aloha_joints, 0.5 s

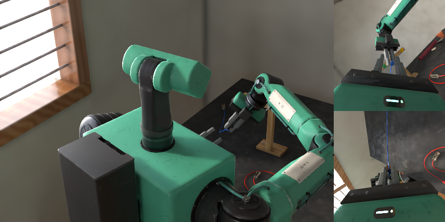R joints 83 -5 -83 63 -69 75 -148, 562 236 178, -33 48 -81, 42 -70 -58, 11. L joints -18 -4 12 127 114 -34 19, 484 233 180, 81 -34 47, 19 -61 -77, 32. Torso joints 593. Camera -618 -833 1200, 55 65 -52, 75 -66 -4
[-0.319, -0.072, 0.208, 2.212, 1.989, -0.594, 0.338, 0.29, 1.453, -0.085, -1.448, 1.098, -1.207, 1.305, -2.580, 0.10, 0.593]

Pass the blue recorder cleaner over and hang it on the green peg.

[-0.310, -0.135, 0.174, 2.187, 2.156, -0.538, 0.185, 0.25, 1.462, -0.072, -1.402, 1.109, -1.126, 1.354, -2.500, 0.00, 0.593]
